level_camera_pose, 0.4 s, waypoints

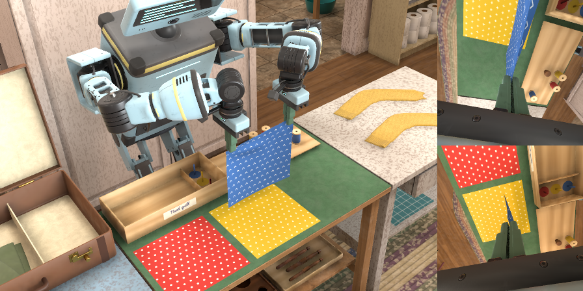R -16 965 1286, -3 100 4, -58 -5 81, 1. L 160 964 1408, -2 100 5, -57 -6 82, 2. Base. Camera 2047, -3 60 80, 100 5 0
R496741572497600504442495581001 L540741602498600505443494582002 B500500500

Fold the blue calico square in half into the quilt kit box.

R496741572497600504442495581000 L540741602498600505443495582000 B511455499
